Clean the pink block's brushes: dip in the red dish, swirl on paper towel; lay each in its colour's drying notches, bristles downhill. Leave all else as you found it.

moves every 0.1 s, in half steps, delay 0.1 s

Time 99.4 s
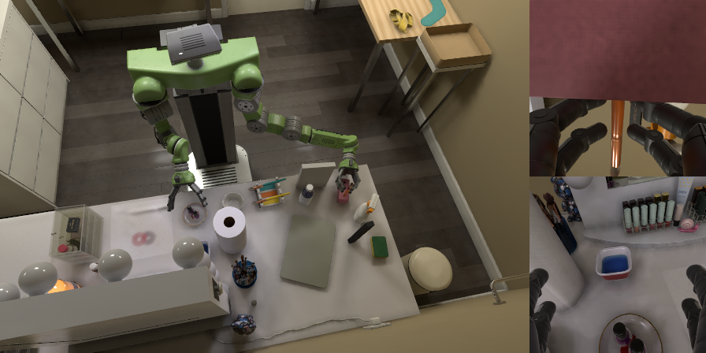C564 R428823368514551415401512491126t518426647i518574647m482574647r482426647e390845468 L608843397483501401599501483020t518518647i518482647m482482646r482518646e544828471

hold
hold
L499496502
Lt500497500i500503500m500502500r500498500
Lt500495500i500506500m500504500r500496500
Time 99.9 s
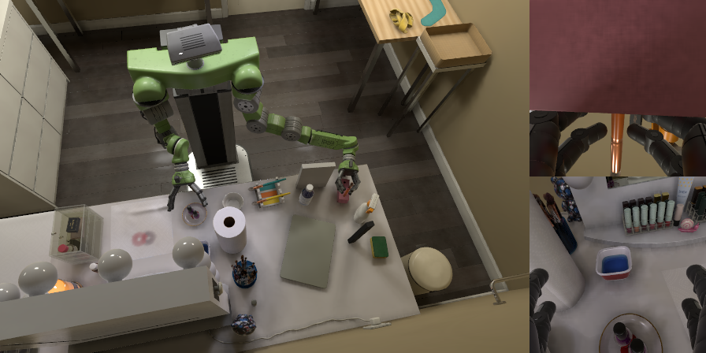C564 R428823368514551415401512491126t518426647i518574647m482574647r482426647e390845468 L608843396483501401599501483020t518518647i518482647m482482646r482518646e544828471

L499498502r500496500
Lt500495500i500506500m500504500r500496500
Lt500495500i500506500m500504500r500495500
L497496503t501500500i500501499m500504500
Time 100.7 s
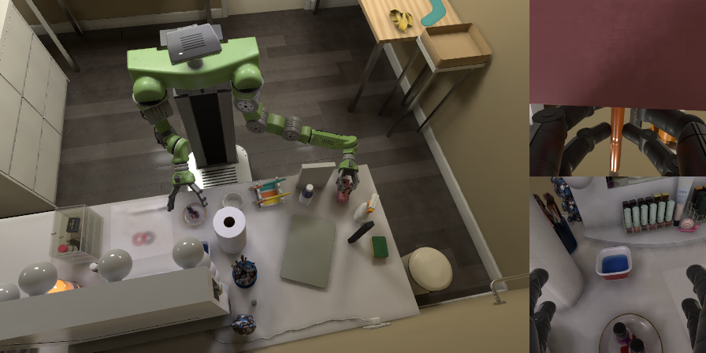C564 R428823368514551415401512491126t518426647i518574647m482574647r482426647e390845468 L608843396483501401599501483008t518512647i518489646m482488647r482512647e544828471

Lt500476487m500531481r500469481
hold
Lr500470482
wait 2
L498488500
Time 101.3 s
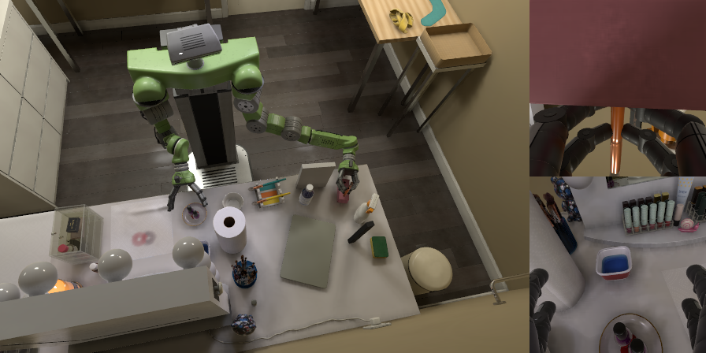C564 R428823368514551415401512491126t518426647i518574647m482574647r482426647e390845468 L608843396483501401599501483006t518511646i518489646m482489646r482511646e544828471

L498476500
L498462500
L498450500
L500438500
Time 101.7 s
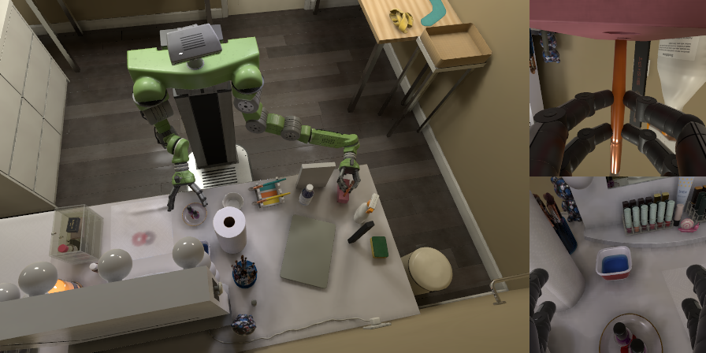C564 R428823368514551415401512491126t518426647i518574647m482574647r482426647e390845468 L608838396483501401599501483006t518511646i518489646m482489646r482511646e543827471

L500428498502502500500
L500422494516510504500
L500416485530516511500
L493404471541512523500
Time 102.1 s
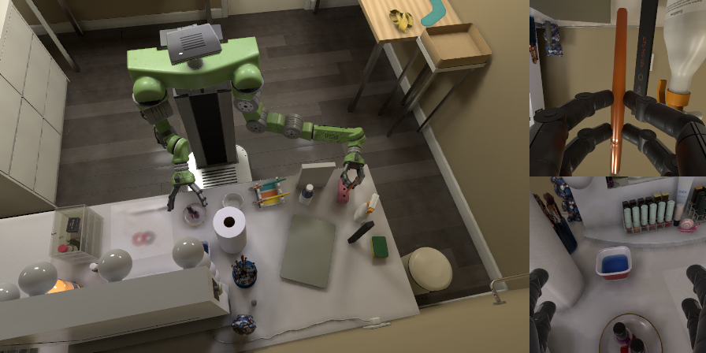C564 R428823368514551415401512491126t518426647i518574647m482574647r482426647e390845468 L608823395479507402598505479006t518511646i518489646m482489646r482511646e544822470

L477394456546504536500
L451396451547496546500e498434466
L427406448542486553500e479458466
L411422450537480557500
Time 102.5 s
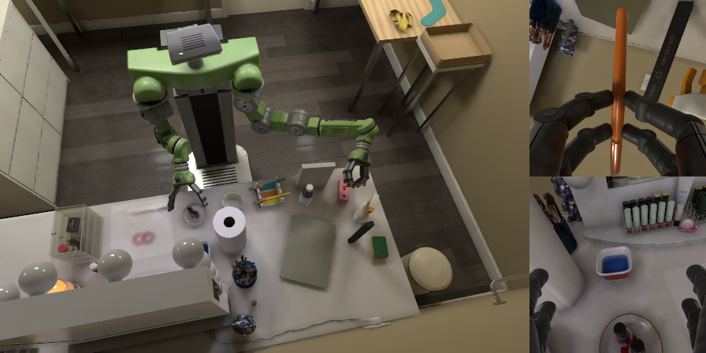C564 R428823368514551415401512491126t518426647i518574647m482574647r482426647e390845468 L602804386472531409592537484006t518511646i518489646m482489646r482511646e548806465

L403434452528476555500
L409448459518478549500e449500484
Re503502495 L423460464513480542500e460516487
L443470471507482535500
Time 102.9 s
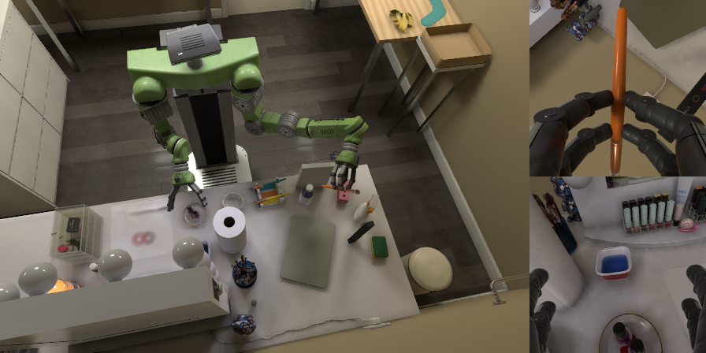C564 R428823368514551415401512491126t518426647i518574647m482574647r482426647e390845468 L583792376475538411572568508006t518511646i518489646m482489646r482511646e538803460

L462476479500486527500
L479484491
L492494500499498504500
hold
